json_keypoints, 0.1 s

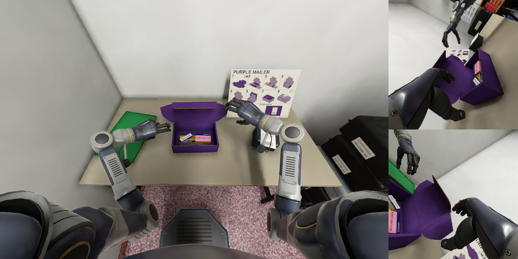R 531 -179 1026, 65 33 -68, 34 68 65, 78, tips 15 0 124, 21 92 126, 4 93 125, -12 93 121, -27 94 107. L 484 164 949, 55 -30 -78, -20 86 -48, 80, tips 15 1 124, 24 -94 126, 6 -94 125, -10 -40 66, -21 -39 59. Base. Head 0 52. Camera 108 -1 1459, 61 0 -79, 0 -100 0
{"right": {"points": [452.6, -218.5, 1107.9, 513.8, -212.3, 993.9, 547.5, -146.0, 1057.6], "thumb": [15.4, -0.2, 124.2], "index": [20.7, 92.4, 125.5], "middle": [4.4, 93.1, 125.1], "ring": [-12.0, 93.0, 121.2], "little": [-27.4, 94.5, 107.2]}, "left": {"points": [417.7, 199.8, 1041.9, 473.9, 206.4, 924.9, 494.3, 121.1, 972.5], "thumb": [14.7, 0.8, 124.1], "index": [24.1, -93.8, 125.6], "middle": [6.3, -94.3, 125.5], "ring": [-9.7, -40.1, 66.0], "little": [-21.1, -39.0, 59.5]}, "base": [0.0, 0.0, 0.000], "head": [-0.001, 0.907]}

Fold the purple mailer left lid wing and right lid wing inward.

{"right": {"points": [450.3, -219.5, 1089.0, 527.3, -211.3, 985.2, 547.1, -142.4, 1050.9], "thumb": [15.3, 1.0, 124.3], "index": [21.2, 92.7, 125.5], "middle": [3.4, 93.2, 125.1], "ring": [-12.1, 92.8, 121.2], "little": [-27.8, 94.9, 107.5]}, "left": {"points": [414.2, 207.9, 1038.7, 487.2, 208.2, 931.3, 497.2, 124.4, 983.8], "thumb": [14.7, 0.3, 124.1], "index": [24.0, -93.0, 125.5], "middle": [6.1, -94.6, 125.1], "ring": [-9.8, -40.1, 65.6], "little": [-20.4, -38.2, 58.9]}, "base": [0.1, 0.0, 0.000], "head": [0.001, 0.907]}
